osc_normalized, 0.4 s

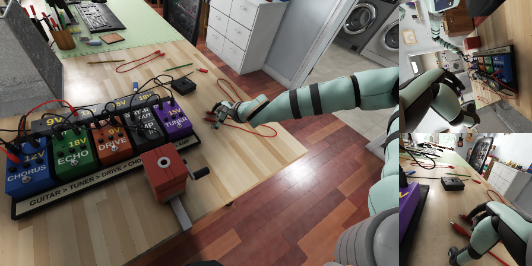R 563 -298 25, 23 46 -86, 89 -46 0, 41, tips 12 3 98, 13 76 99, 5 37 63. L 498 426 300, 73 -23 -64, 29 96 -1, 20, tips 13 -17 91, 14 -62 92, 5 -37 62. Base. Head -24 38. Camera 191 -35 482, 55 -33 -77, -40 -91 10

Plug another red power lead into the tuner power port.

[0.010, 0.026, -0.115, 0.000, 0.000, 0.000, -0.03, 0.000, 0.000, 0.000, 0.000, 0.000, 0.000, 0.000, 0.000, 0.000, 0.000, 0.000, 0.000, 0.000, 0.000, 0.000, 0.52, 0.000, 0.000, 0.000, 0.000, 0.000, 0.000, 0.000, 0.000, 0.000, 0.000, 0.000, 0.000, 0.000, 0.000]
